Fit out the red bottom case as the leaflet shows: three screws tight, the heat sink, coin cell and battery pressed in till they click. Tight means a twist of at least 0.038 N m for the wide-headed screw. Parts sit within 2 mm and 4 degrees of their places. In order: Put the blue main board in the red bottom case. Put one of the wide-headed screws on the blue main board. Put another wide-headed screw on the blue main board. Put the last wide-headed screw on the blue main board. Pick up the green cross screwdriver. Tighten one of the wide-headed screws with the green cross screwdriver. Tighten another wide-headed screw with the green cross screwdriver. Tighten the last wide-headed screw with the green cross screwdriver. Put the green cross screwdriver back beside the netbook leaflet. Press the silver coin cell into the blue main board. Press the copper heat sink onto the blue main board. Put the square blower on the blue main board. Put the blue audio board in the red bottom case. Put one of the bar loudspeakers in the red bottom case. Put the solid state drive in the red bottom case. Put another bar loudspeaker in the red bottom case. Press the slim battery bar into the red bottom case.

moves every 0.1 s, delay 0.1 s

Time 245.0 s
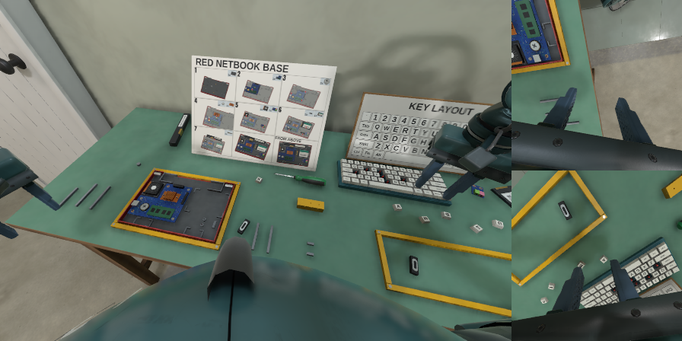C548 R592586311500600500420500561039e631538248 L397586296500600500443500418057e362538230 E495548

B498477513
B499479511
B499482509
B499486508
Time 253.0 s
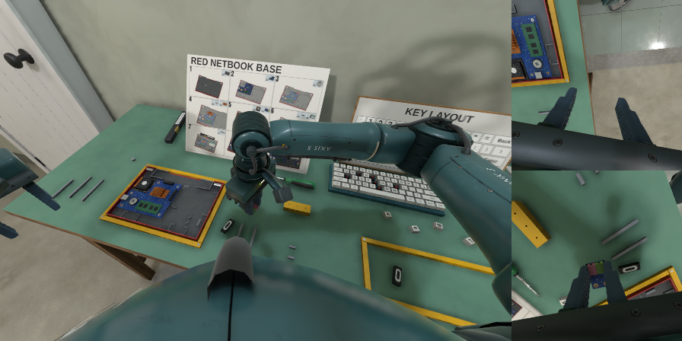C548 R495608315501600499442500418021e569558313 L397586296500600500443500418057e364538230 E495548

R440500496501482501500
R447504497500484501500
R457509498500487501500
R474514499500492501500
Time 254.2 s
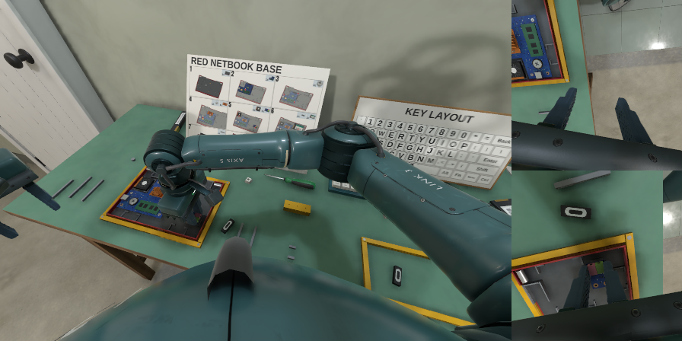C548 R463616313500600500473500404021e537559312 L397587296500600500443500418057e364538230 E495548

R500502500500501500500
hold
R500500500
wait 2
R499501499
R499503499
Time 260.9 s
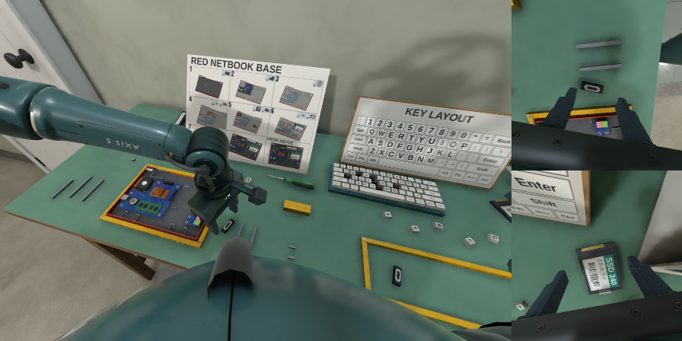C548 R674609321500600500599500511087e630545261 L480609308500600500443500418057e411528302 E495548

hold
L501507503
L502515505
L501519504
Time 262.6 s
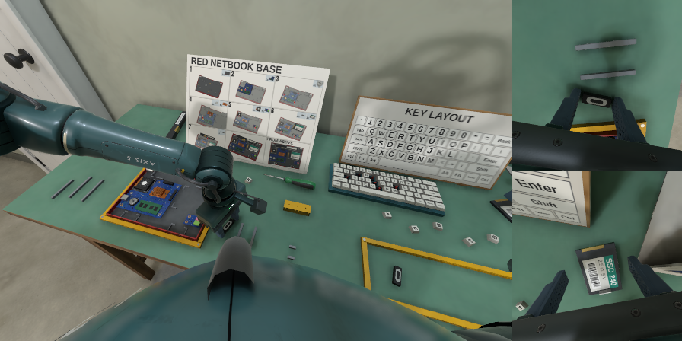C548 R674609322500600500599500511087e630545262 L481620309500600500442500418045e414535304 E495548

hold
L500500500500500500494
hold
hold
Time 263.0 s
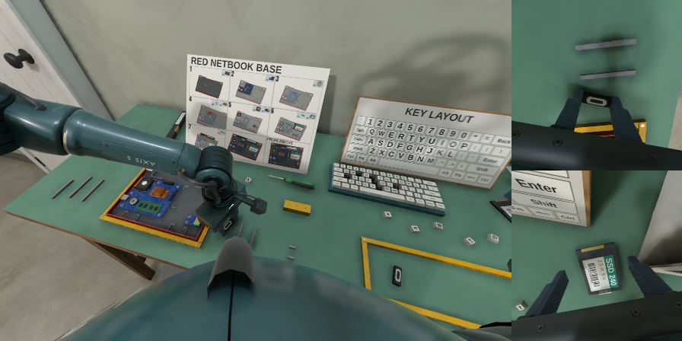C548 R674609322500600500599500511087e630545262 L481620309500600500442500418040e414535304 E495548

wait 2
L500491500
L499481500500499500500
L493474500500496500500
L485472501500490500500
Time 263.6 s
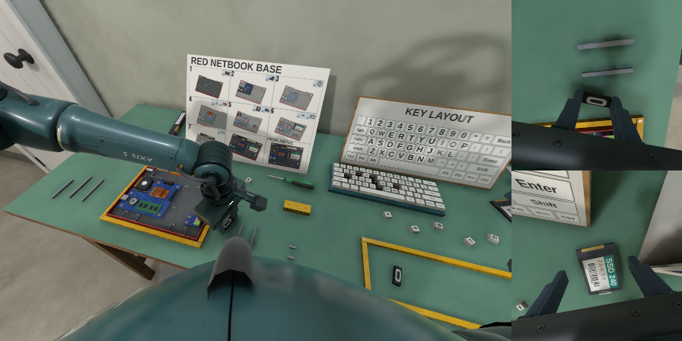C548 R674609322500600500599500511087e630545261 L481616309500600500443500418039e413532303 E495548

L471480503500477500500e472485484
L458491505500464500500e464490478
L450498506500457500500
L447500505500456500500
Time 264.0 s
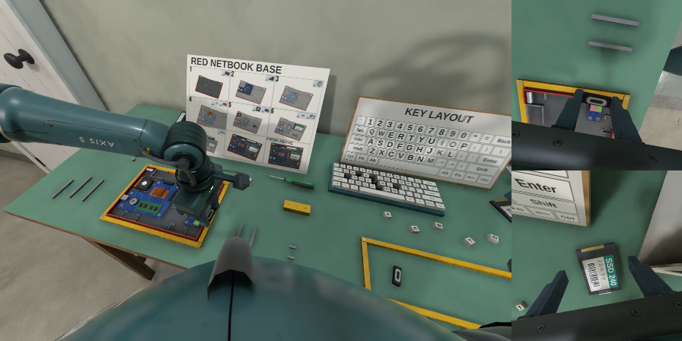C548 R674609322500600500599500511087e630545262 L469608311500600500472500404039e401527296 E495548

L447500505500457500500
L447500506500457500500
L447500506500456501500e470501465
L447500505499456501500e475501466
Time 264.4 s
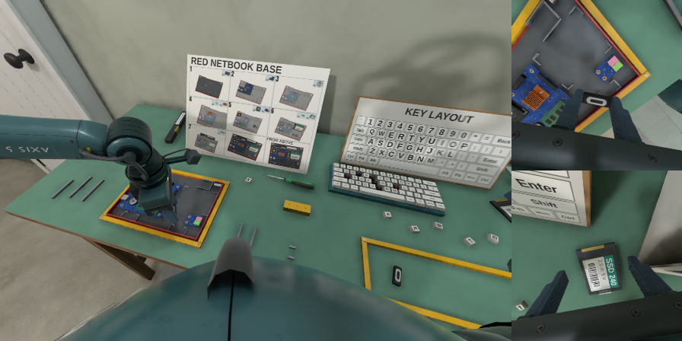C548 R674609322500600500599500511087e630545262 L447608313501600501537500407039e383528282 E495548

L447500505500457500500e477505465
L448501505500458500500e480505466
L457505504500464500500
R500500500 L469509504500473501500
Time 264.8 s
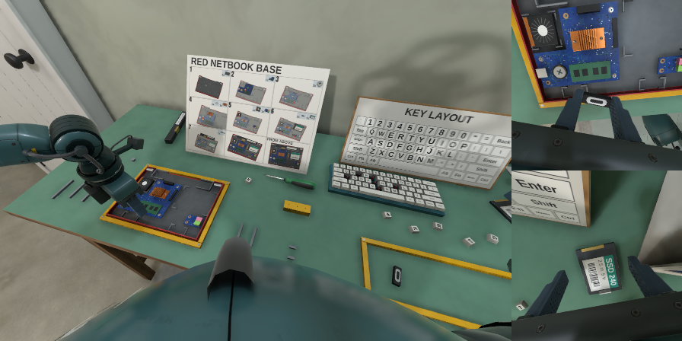C548 R674609322500600500599500511087e630545262 L424608315501600500586499449039e373529266 E495548

L482514503500485501500
L492516501
L498510500
L500504500
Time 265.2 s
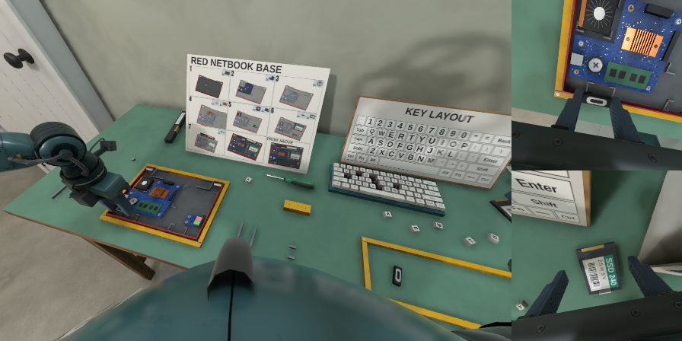C548 R674609322500600500599500511087e630545261 L415613317500600500596500473039e371532263 E495548

hold
L500500500500500500500
hold
L504501501
L507504501
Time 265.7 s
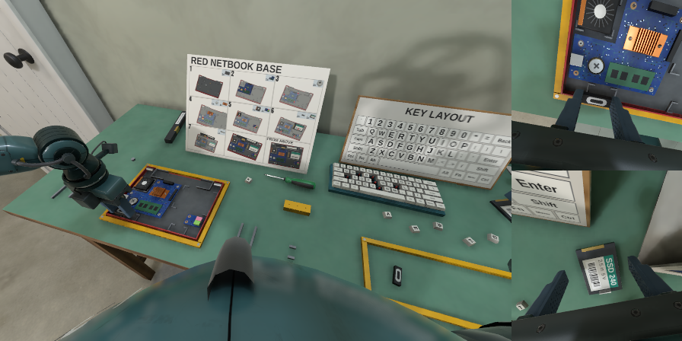C548 R674609322500600500599500511087e630545261 L415614317500600500596500473039e371532263 E495548

L505507501499501500500
L502508500
L501506500500500500500
hold
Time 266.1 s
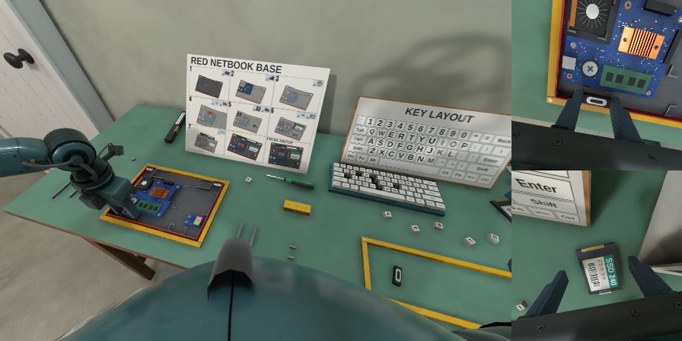C548 R674609322500600500599500511087e630545261 L417617317500600499596500472039e372533265 E495548

hold
hold
hold
L499500501501500500500
L499501501
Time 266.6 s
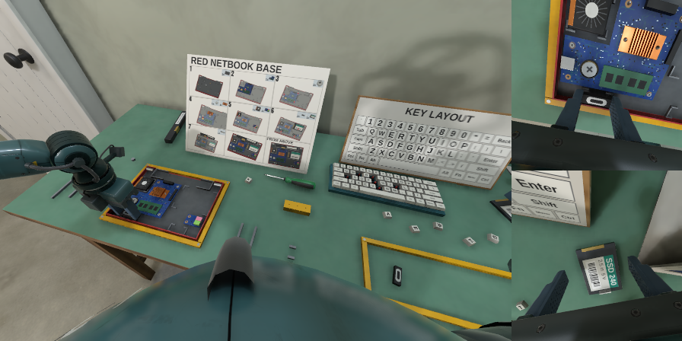C548 R674609322500600500599500511087e630545261 L417617317500600500596500472039e372533266 E495548

L500503500
L500504500
L500504500
L500504500
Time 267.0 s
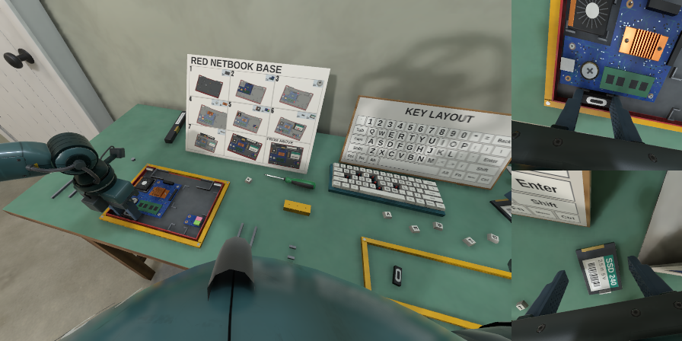C548 R674609322500600500599500511087e630545261 L417618317500600501596500472039e372533266 E495548

L500505500
L500500500
hold
L500499501
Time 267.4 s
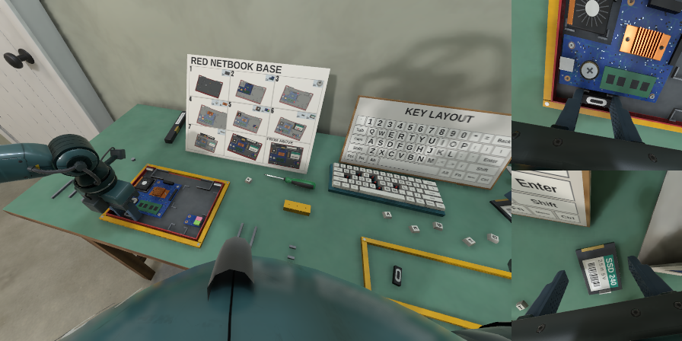C548 R674609322500600500599500511087e630545261 L417619317500600501596500472039e372534266 E495548

hold
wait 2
L500500500501500500510
L500500501501500499504
L500500500
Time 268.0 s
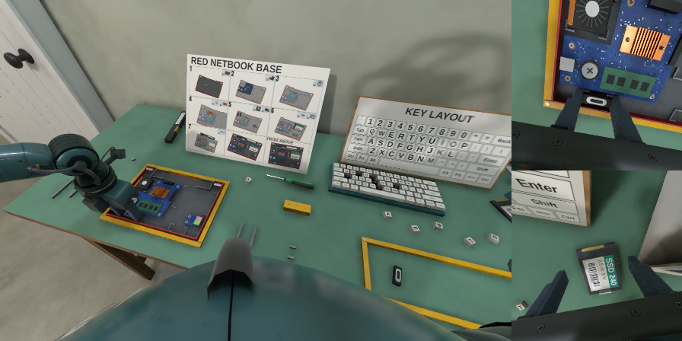C548 R674609322500600500599500511087e630545261 L417619317500600501596500472045e372534266 E495548

L500500500500500500500
hold
hold
hold
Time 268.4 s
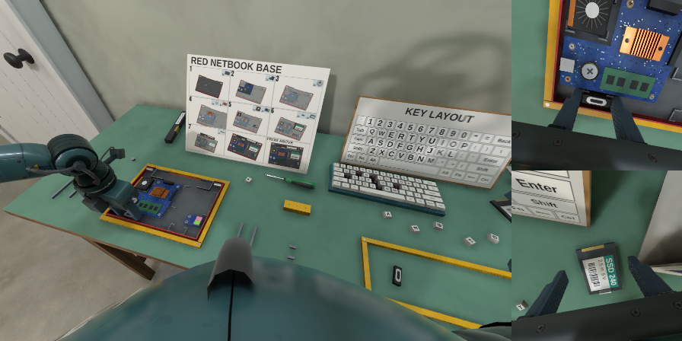C548 R674609322500600500599500511087e630545261 L417619317500600501596500472043e372534265 E495548

hold
R500502501 L500492500
R500503502 L500482499
L499472498
R500501500 L496466497500498500500
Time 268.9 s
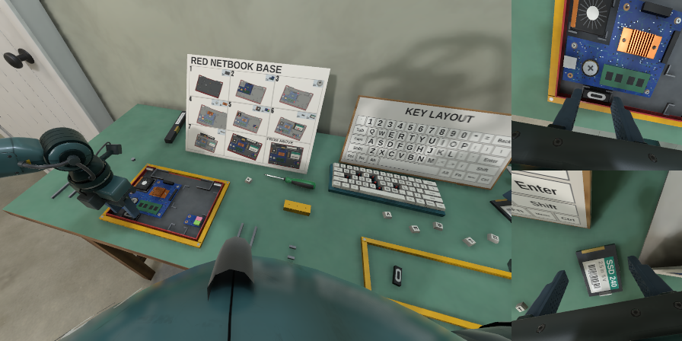C548 R674609322500600500599500511087e630545262 L417614317500600501596500472043e371533264 E495548

L489464489499488500500
L481466480499477500500
L473469472499469500500
L469471467499464500500
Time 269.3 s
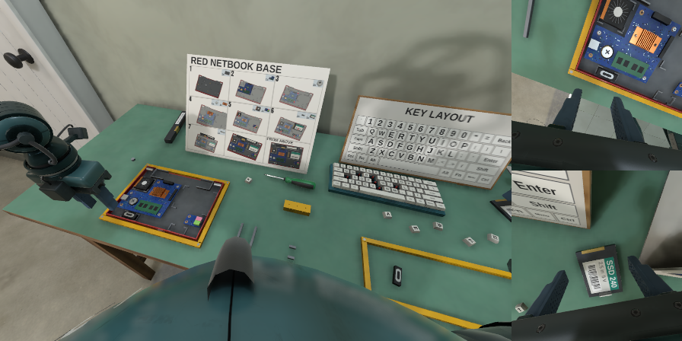C549 R674610322500600500599500511087e630545262 L411599311500600501600500495043e367531254 E495548

L470474467499465500500
L474478471499469500500
L480484479499477501500
L487489486499485501500
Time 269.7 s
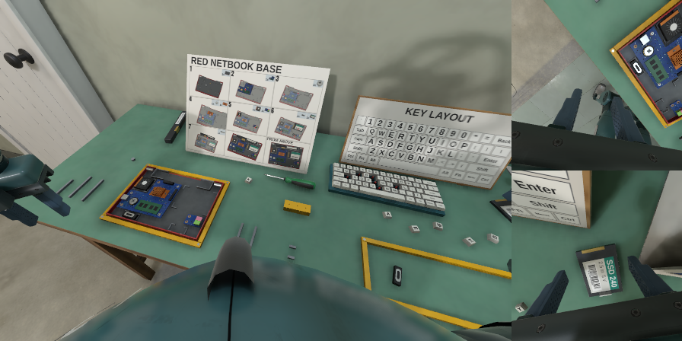C548 R674610322500600500599500511087e630545262 L399588298501600501591499542043e364537234 E495548

L493495493499492500500
hold
hold
hold
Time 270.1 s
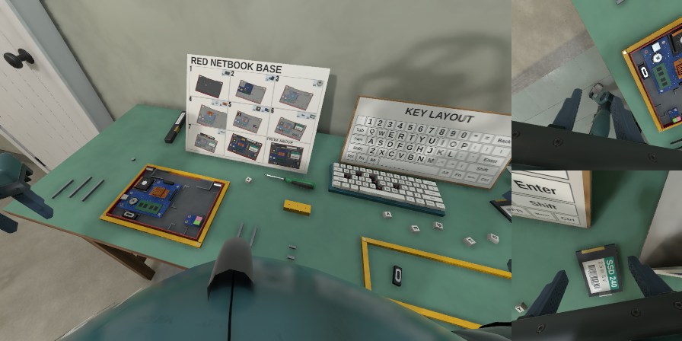C548 R674610322500600500599500511087e630545262 L396586295500600500586500551043e364539229 E495548

R501507499
R501515499500501500500
R501519499
R500519499
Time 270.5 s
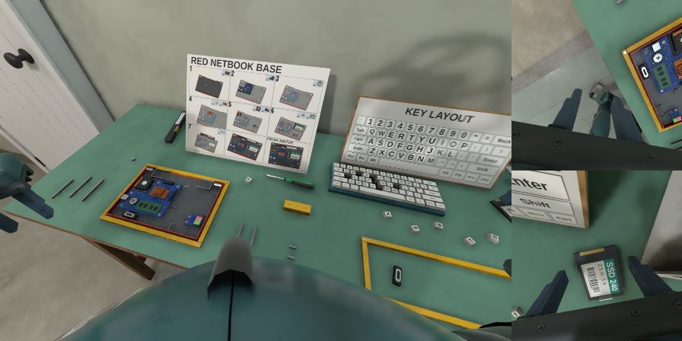C548 R674614322500600500599500511087e629546263 L396586295500600500586500551043e364539229 E495548

R500517499
R500514500
R500508500
hold
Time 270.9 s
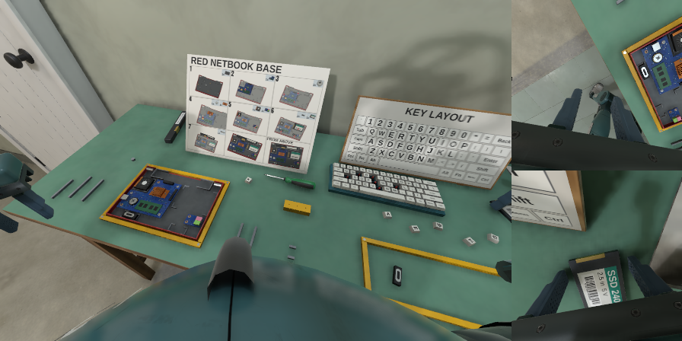C548 R674620321500600500599500511087e629548264 L396586295500600500586500551043e364539229 E495548

R500500500
hold
R500500500500500500460
R500500500500500500460
R500500500500500500460
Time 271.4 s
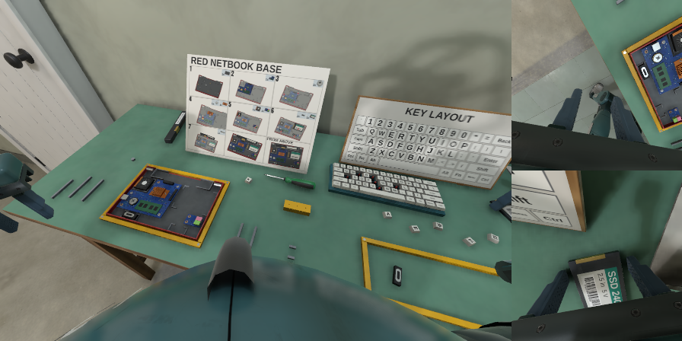C548 R674620321500600500599500511080e629549264 L397586295500600500586500551043e364539229 E495548

R500500500500500500460
R500500500500500500490
R500500500500500500490
R500500500500500500490
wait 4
R500489500
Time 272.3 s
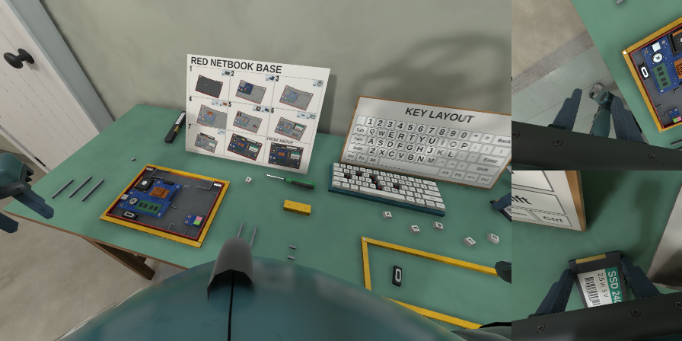C548 R674620321500600500599500511069e629549264 L397586296500600500586500551043e364539229 E495548

R499477500
R494467500500498500500
R485464500499495500500
R467472499499487500500
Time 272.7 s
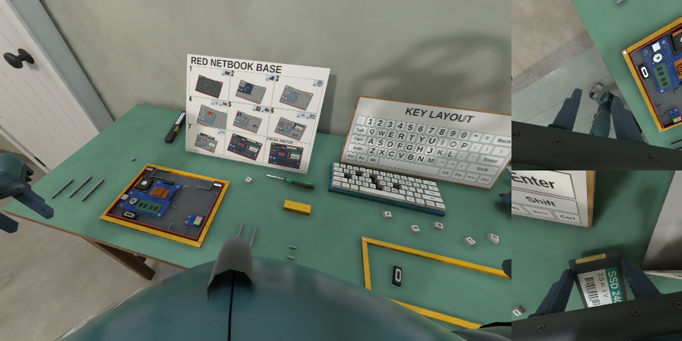C548 R672610322500600500599500513069e630545261 L396586296500600500586500551043e364539229 E495548

R450484499500479501500
R440492498500476501500
R437495498500475501500
R437496498500475501500
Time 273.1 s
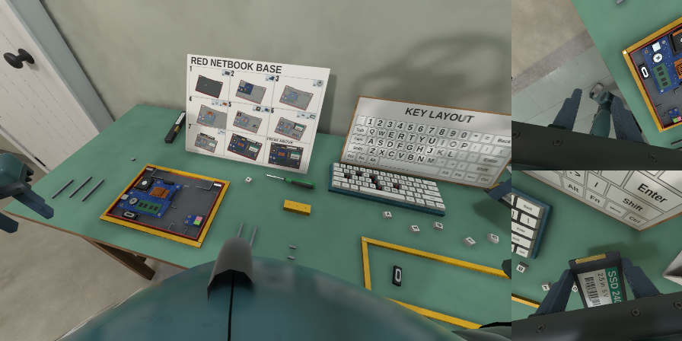C548 R651603322501600500591499542069e632539250 L396586296500600500586500551043e364539229 E495548

R438496499500475501500
R438496499499476500500
R437496499499476500500
R437496499500477501500
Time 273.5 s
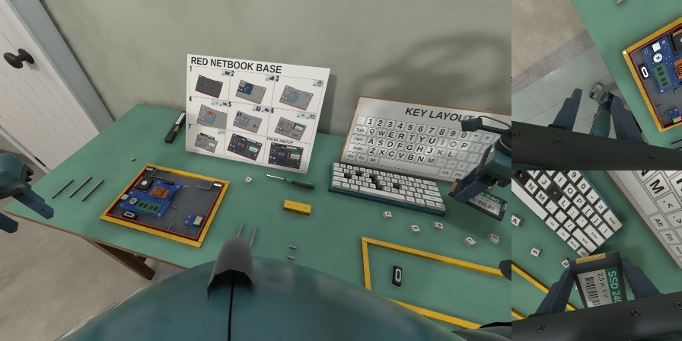C548 R624601321501600500570500571069e633537247 L396586296500600500586500551043e364539229 E495548

R438496499500478501500
R438497499500479501500
R437497499500478501500
R438496499500478500500e492512532
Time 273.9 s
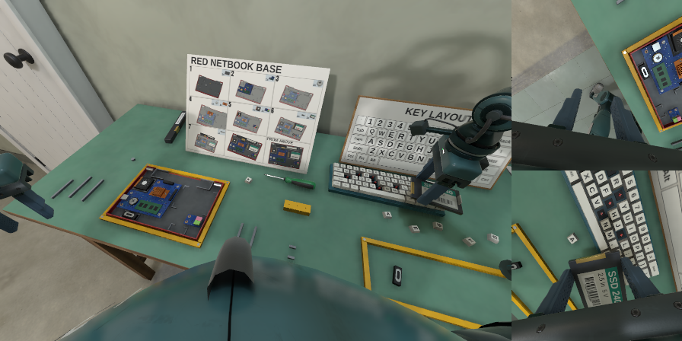C548 R597600321500600500543500590069e632541253 L397586296500600500586500551043e364539229 E495548

R439496499500479500500
R438497499500480500500 L500500500
R438498499499480500500
R438497499499482500500
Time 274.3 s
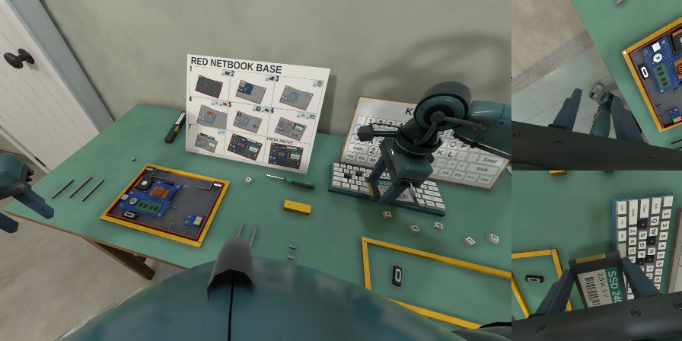C548 R570599321500600500513500599069e627547269 L397586296500600500586500551043e364539229 E495548

R438498499500483501500
R438498499500483501500e464510545
R438498499500482500500
R439498498500482500500
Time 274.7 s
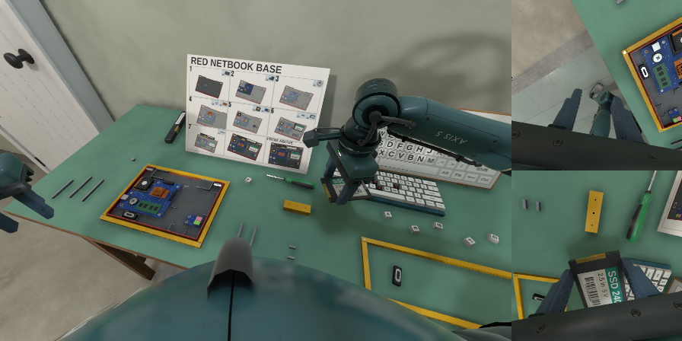C548 R543598321500600499486501599069e613553289 L397586296500600500586500551043e364539229 E495548

R439499498500484501500
R440499499500488501500
R441499499500493500500
R442499499501496500500
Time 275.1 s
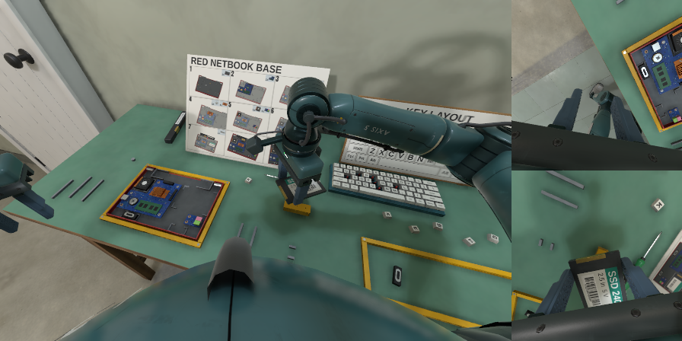C548 R517597321500600499465501594069e592556306 L397586295500600500586500551043e364539229 E495548

R443499499501497501500
R443500499
R443500499500499501500
R444499499500498500500
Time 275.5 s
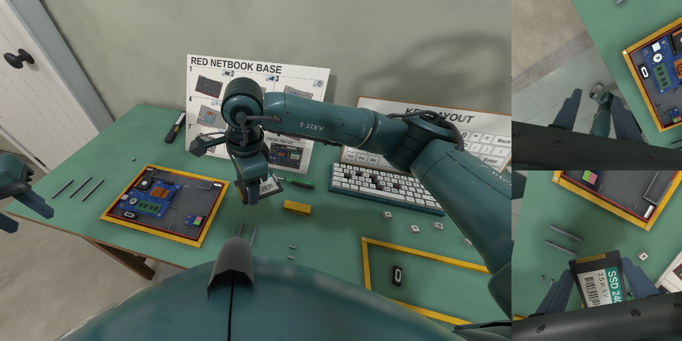C548 R492597321500600499462501592069e568557314 L397586295500600500586500551043e364539229 E495548

R448499499
R459500499500499501500
R473500500
R487500501
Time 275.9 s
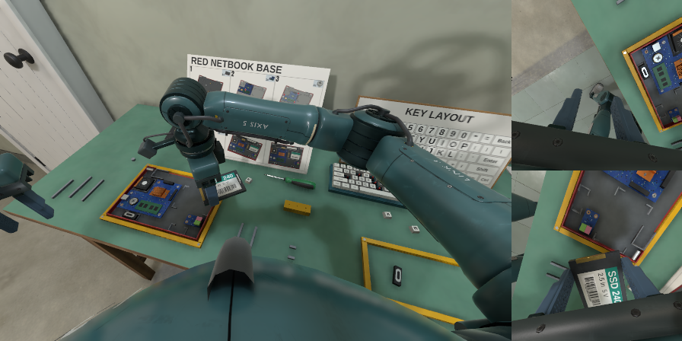C548 R472597320500600499460501592069e547555315 L397586296500600500586500551043e364539229 E495548

hold
hold
hold
hold
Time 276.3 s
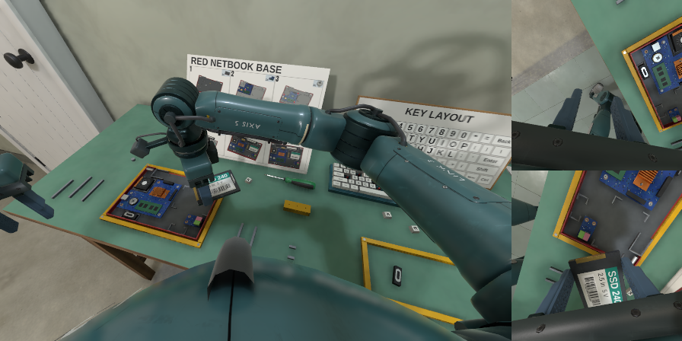C548 R470597321499600499460500592069e544554315 L397586296500600500586500551043e364539229 E495548

hold
B500502498
B499505494
B499509490
B499512486
B499516483
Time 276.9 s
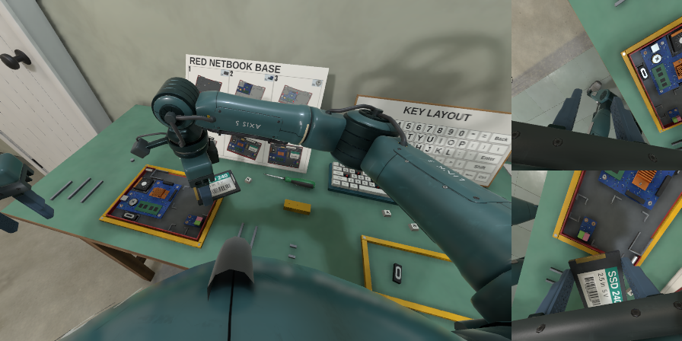C548 R470597321499600499460500592069e544554315 L396586296500600500586500551043e364539229 E495548

B498520479
B498523475
B498525472
B498528469
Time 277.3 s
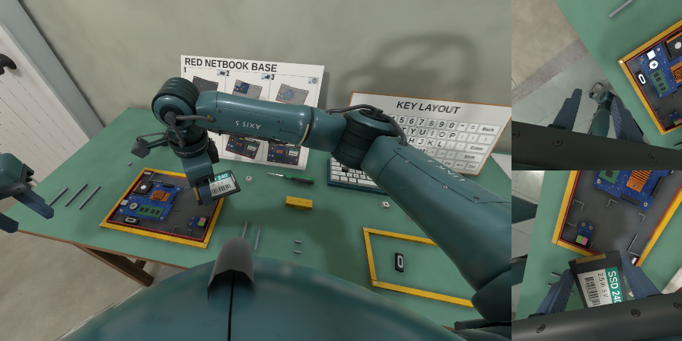C548 R470597321499600499460500592069e544554315 L397586296500600500586500551043e364539229 E495548

B498530466
B498533464
B497535462
B497536460
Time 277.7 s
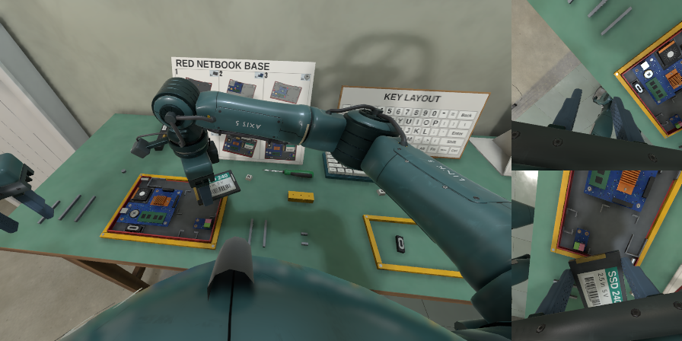C548 R470597321499600499460500592069e544554315 L396586296500600500586500551043e364539229 E495548

B497537458
R500500500 B498538457
B498539457
B498539457
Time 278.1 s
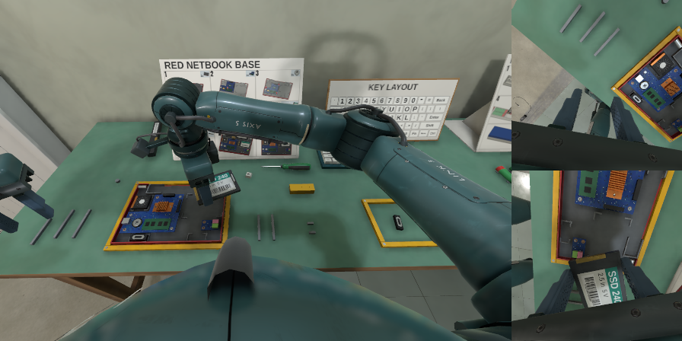C548 R470597321499600499460500592069e544554315 L396586296500600500586500551043e364539229 E495548

B497539457
B497539457
B497538458
B498536459
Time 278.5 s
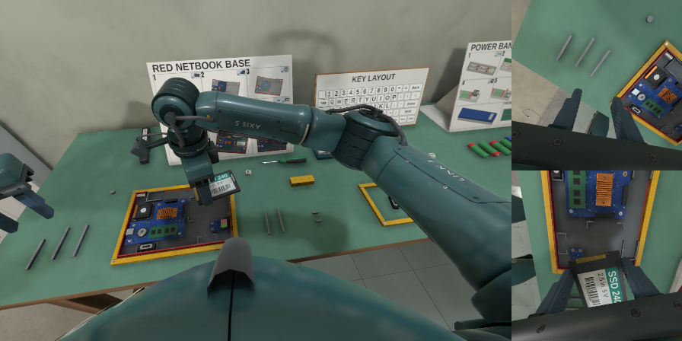C548 R470597321499600499460500592069e544554315 L397586296500600500586500551043e364539229 E495548

B498535461
B498533463
B497531466
B497529468
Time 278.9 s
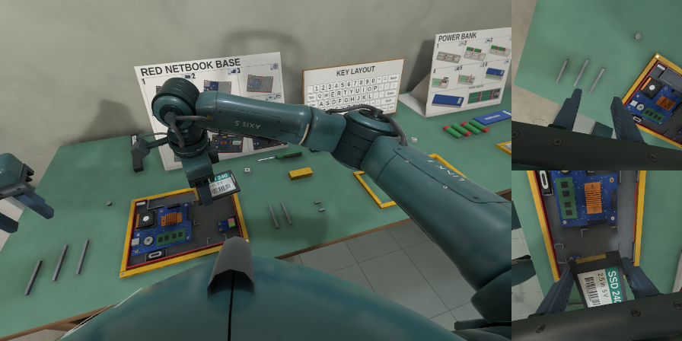C548 R470597321499600499460500592069e544554315 L397586296500600500586500551043e364539229 E495548

B498526471
B498523474
B498520478
B499517481
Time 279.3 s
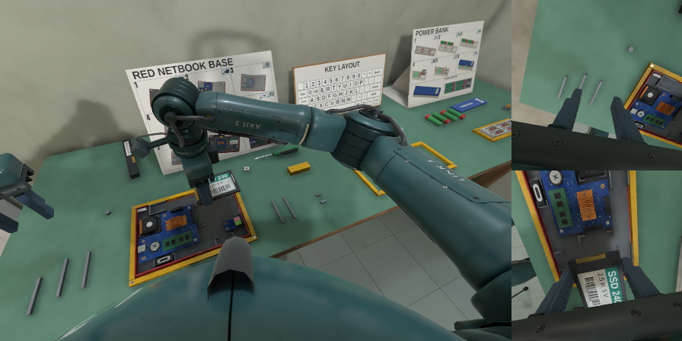C549 R470597321500600499460500592069e544554315 L397586295500600500586500551043e364539229 E495548

B499514485
B499510489
B499506493
hold
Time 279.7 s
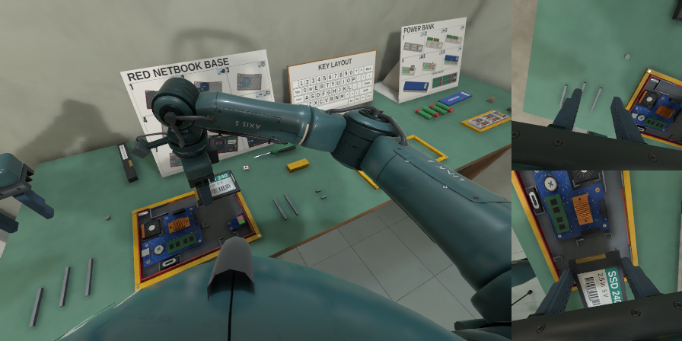C549 R470597321500600499460501592069e544554315 L397586295500600500586500551043e364539229 E495548

hold
hold
R500493500
R500490500
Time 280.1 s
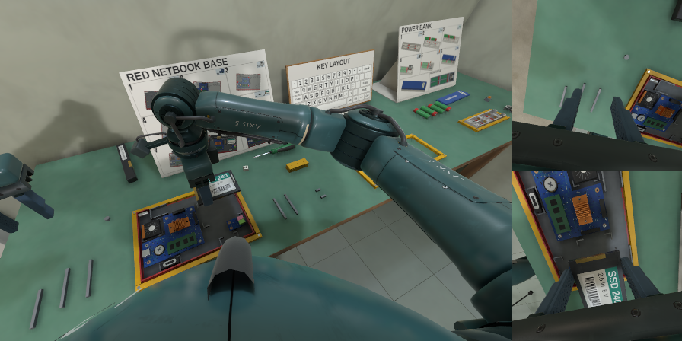C548 R470597321499600499460500592069e544554315 L397586296500600500586500551043e364539229 E495548

R499509499
R499533499
R500541500501501500500
R500536501501501500500
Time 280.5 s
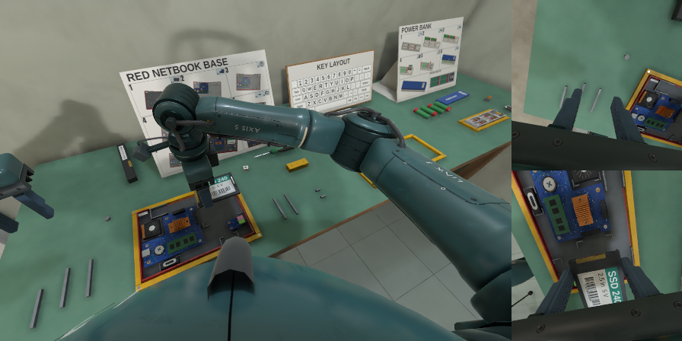C548 R470601320500600499460501592069e544557314 L397586296500600500586500551043e364539229 E495548

R500528500
R499520500
R500510500
R500503500
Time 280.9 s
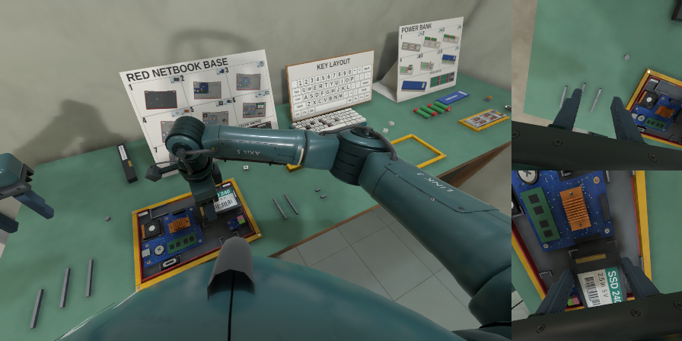C548 R470614320500600500461500592069e544562313 L397586295500600500586500551043e364539229 E495548

hold
hold
R499503499500499501500
R498506498499499501500
R499507499499499501500
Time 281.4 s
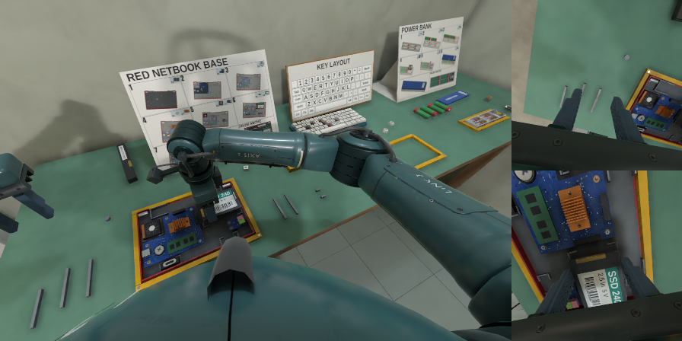C548 R470615320499600500460500592069e545563312 L397586296500600500586500551043e364539229 E495548

R499507499
hold
hold
R500500500
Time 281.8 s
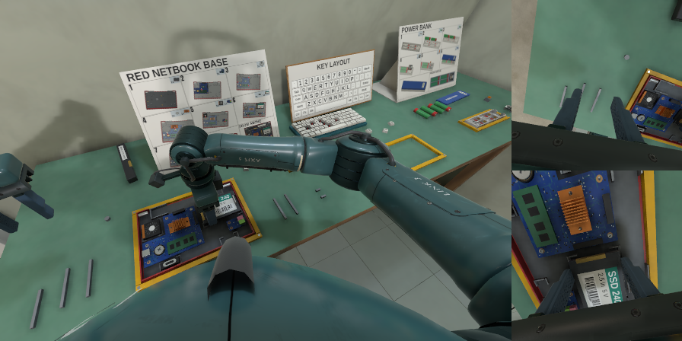C548 R469618320498600499459500591069e545565312 L397586295500600500586500551043e364539229 E495548

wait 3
R500501500501500500500
R500503500
R500504500
R500504501
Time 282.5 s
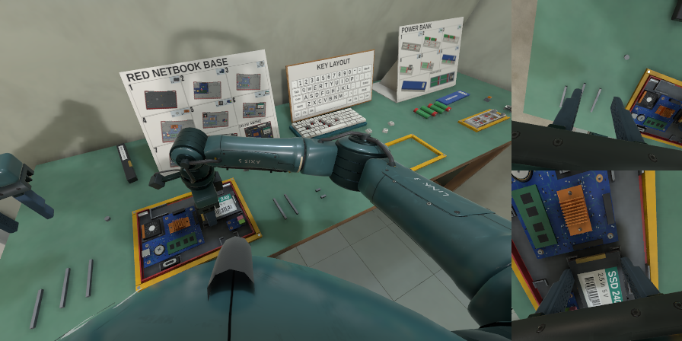C548 R469619320498600500459499591069e545565312 L397586296500600500586500551043e364539229 E495548

R500503501
R500504500
R500504500
R500500500
